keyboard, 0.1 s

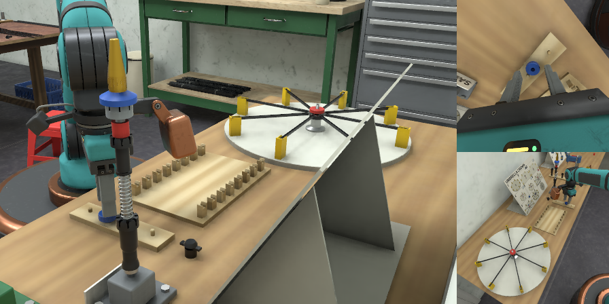R -183 366 654, 0 100 0, -37 0 93, 43. Camera 403, 1 39 92, 100 -2 0

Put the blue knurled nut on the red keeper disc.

> f4
